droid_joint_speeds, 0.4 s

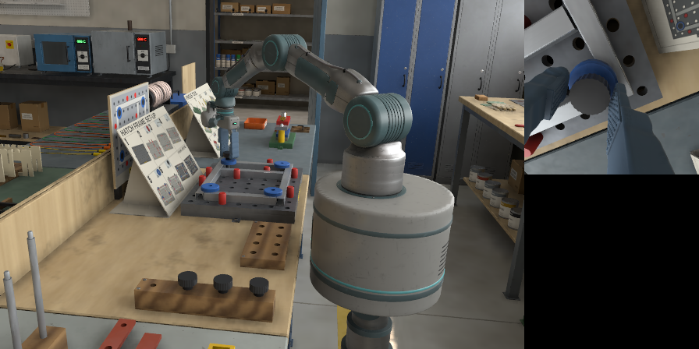R joints 30 66 53 0 61 85, 666 -376 97, 0 0 -100, 90 -43 0, 47. Torso joints 254. Base. Camera -217 1200 598, 40 -86 -31, -90 -43 2

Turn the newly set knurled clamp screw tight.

[-0.05, -0.10, 0.20, 0.01, -0.11, -2.19, 0.48, 0.000, 0.000, 0.000, 0.000]
